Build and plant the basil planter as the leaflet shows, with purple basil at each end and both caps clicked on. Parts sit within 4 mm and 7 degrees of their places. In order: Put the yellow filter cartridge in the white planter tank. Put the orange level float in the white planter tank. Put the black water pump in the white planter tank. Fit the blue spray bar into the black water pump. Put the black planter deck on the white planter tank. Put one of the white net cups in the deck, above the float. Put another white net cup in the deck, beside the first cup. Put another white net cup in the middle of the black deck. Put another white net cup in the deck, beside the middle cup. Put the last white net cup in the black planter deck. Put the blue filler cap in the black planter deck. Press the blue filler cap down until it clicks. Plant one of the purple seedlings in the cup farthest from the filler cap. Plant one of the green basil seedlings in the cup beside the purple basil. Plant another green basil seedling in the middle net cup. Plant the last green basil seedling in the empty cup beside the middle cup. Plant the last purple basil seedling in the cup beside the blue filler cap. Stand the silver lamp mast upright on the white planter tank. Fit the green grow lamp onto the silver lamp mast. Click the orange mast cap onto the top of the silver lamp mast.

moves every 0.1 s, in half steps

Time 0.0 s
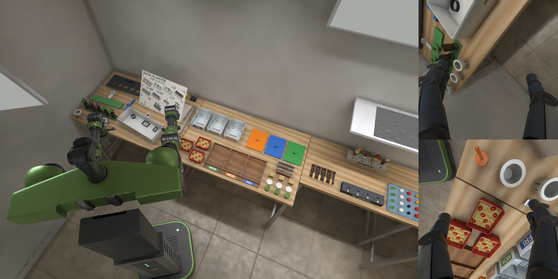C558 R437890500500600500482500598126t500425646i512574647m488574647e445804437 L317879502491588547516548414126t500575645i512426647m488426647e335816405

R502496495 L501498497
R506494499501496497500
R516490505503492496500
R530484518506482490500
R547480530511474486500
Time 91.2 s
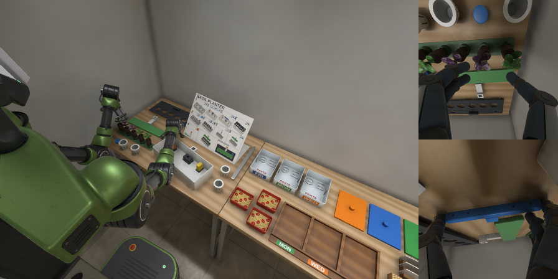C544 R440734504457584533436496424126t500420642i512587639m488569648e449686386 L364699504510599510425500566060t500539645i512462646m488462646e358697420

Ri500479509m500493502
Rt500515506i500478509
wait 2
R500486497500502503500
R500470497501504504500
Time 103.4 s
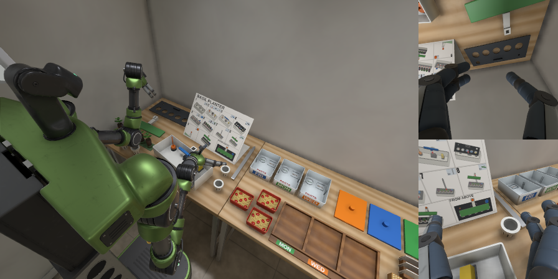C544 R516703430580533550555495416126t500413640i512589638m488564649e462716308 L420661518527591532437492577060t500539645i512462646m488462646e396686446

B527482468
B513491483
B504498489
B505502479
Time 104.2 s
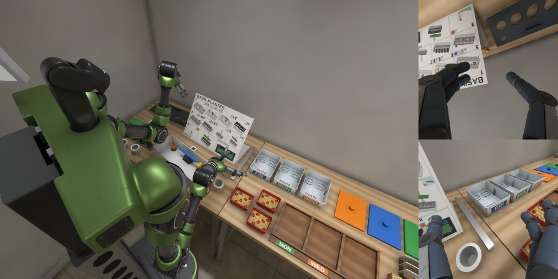C544 R543702415589533533536495407126t500413640i512589638m488564649e467716306 L467661521533591525454492589060t500539645i512462646m488462646e431686455

B512501464
B505500483
hold
hold
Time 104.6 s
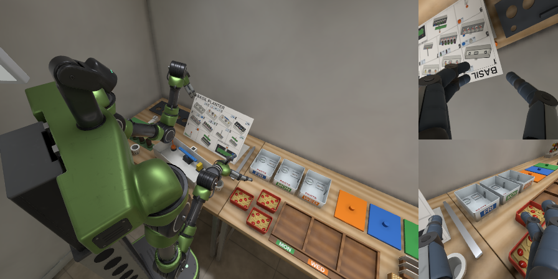C544 R546702409590532529532495405126t500413640i512589638m488564649e467716305 L475660519535591524458492590060t500539645i512462646m488462646e440686456

hold
hold
hold
hold
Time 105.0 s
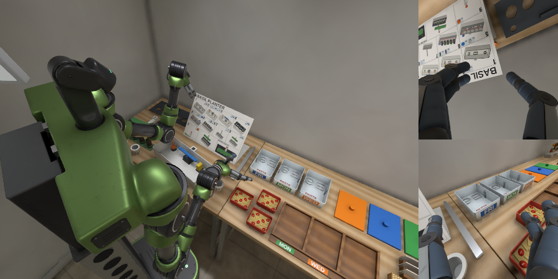C544 R547702410590533529532495405126t500413640i512589638m488564649e467716305 L476660519535591524458492591060t500539645i512462646m488462646e440686456

hold
hold
hold
hold
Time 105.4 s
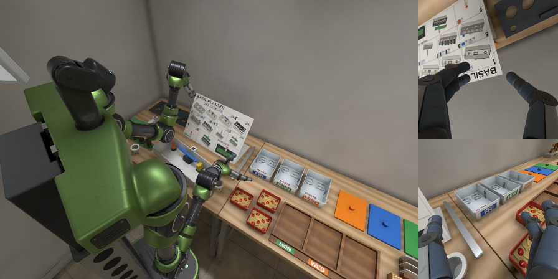C544 R547702409590532529532495405126t500413640i512589638m488564649e467716305 L475660519535591524458492590060t500539645i512462646m488462646e440686456

hold
R499498498496500495500t500518506i500484508m500499498 L500496503501496494500t500492500i500508500m500507500
R499496498490498487500t500522506i500480508m500494498 L499494508500490487500t500498500i500502500m500502500
R498494497481496479500t500517505i500482507m500494498 L499492518499484478500t500491499i500507499m500507499
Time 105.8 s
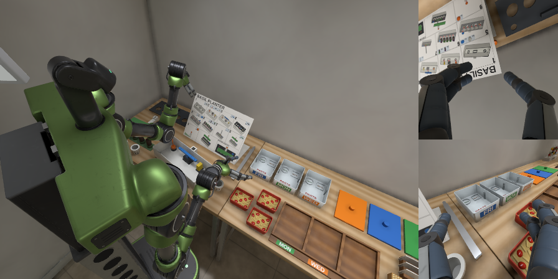C544 R547701410591530528532491406120t500430645i512575645m488560648e467716305 L476660520537589525455494589053t500535645i512466647m488466646e440686456

R498492497475494471500t500509501i500489503m500492499 L501490527498478471500t500495500i500505500m500505500
R499492498472492466500t500512500i500488501m500490499 L500490533499474466500
R499492498468492464500i500488500m500489500 L501488534498470461500t500497501i500504501m500504501
R500490497467492463500t500511500i500489500m500496500 L498488537497468460500t500497500i500502500m500502500
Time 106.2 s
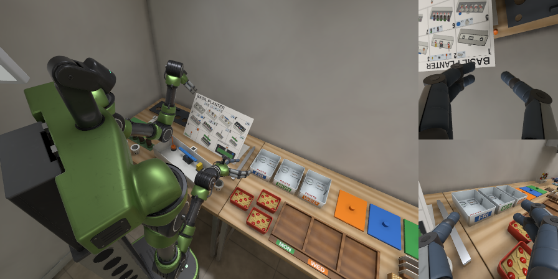C544 R547700410594518528532471410095t500443646i512560647m488549647e467716304 L476658526549582530443504582042t500530645i512471647m488471646e437687458

R500490497465490461500t500511500i500489500m500495500 L499488538497468460500t500488497i500509498m500509498
R500490497464490462500t500510500i500489500 L498488540497468460500t500497500i500503500m500502500
R500490497465490464500t500504500i500489500 L498488540497468460500t500492498i500508499m500507499
R502490496465490464500t500503500i500496500m500498500 L496488538497468460500t500505502i500497501m500497501
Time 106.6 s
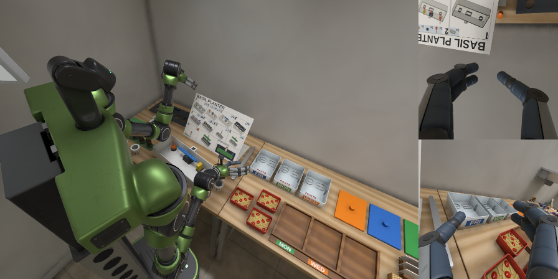C544 R547698410595504531529448420078t500452646i512548647m488546647e467716303 L476656533560570538432520571029t500522644i512477646m488476646e434687459

R503490498465488464500t500502500i500496500 L493490538497468460500t500505501
R505490496463488465500t500505500i500498500m500496500 L493490538497468460500
R505490496463488465500t500501500m500499500 L492490539497468460500
R505490496462488466500t500505500i500496500m500496500 L489490538495468461500
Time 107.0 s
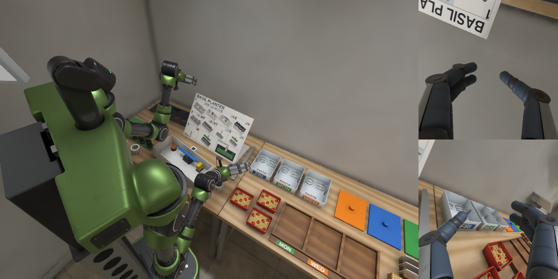C544 R548697410592493538521428434073t500455646i512546647m488544647e466716302 L476655539567557548427537558038t500528645i512473647m488473646e431688460

R505490496462488466500t500499500i500499500m500501500 L489490538495468461500
R505490496463488468500 L488492537495468461500
R506490495463486468500 L486492538495468461500
R506490495461486469500 L486494538495468461500
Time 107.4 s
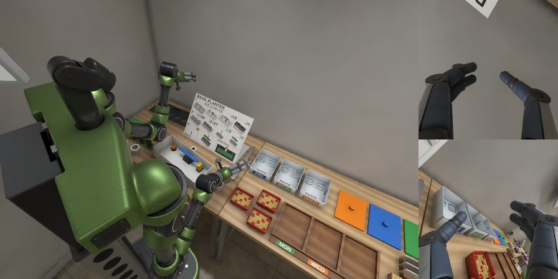C544 R549695410587485546511413452073t500454646i512544647m488544647e465716302 L474654546568544558428554543038t500528645i512473647m488473646e428689460

R506490495461486469500 L485494537494466462500
R506490495460484470500 L485496537494466462500
R508490494460484470500 L482496536494466462500
R509490496460484470500 L482496536494468462500
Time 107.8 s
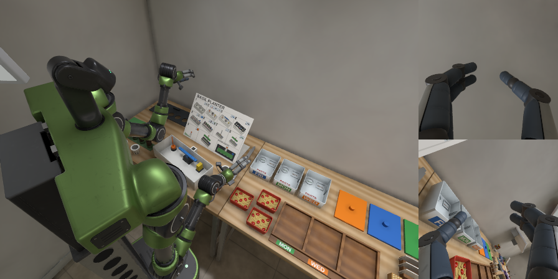C544 R550693409580483557499404473073t500454646i512545647m488544647e465716302 L471653553564532569434570528038t500528645i512473647m488473646e426690460

R509490496459484473500 L481498535494468462500
R509490496459484473500 L481500535494468462500
R509490496459482473500 L478500534494466462500
R509490496458482474500 L477502533494466462500
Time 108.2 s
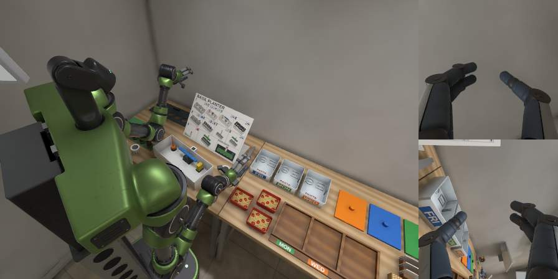C544 R551692409572486568486401494073t500454646i512545647m488544647e464716303 L468653559557522579447583515038t500528645i512473647m488473646e425690460

R510490497459482476500 L477504533494466462500
R512490496459482476500 L476506531492466463500
R512490496459480476500 L476506531492466463500
R512490496457480477500 L475508529491466462500
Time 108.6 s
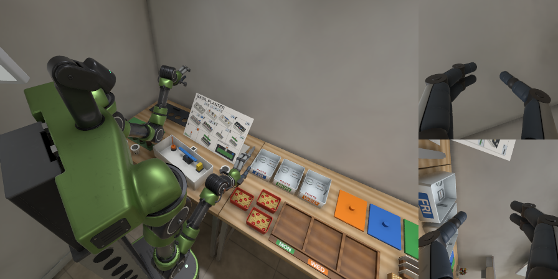C544 R553691409563493578472405514073t500454646i512545647m488544647e466716306 L464654565545516588463593502038t500528645i512473647m488473646e424691459

R512488496456480478500 L475508529491466462500
R512490496457480480500 L473510528491466462500
R512490496457480480500 L473512528491466464500
R512490496458478482500 L474514525491466464500
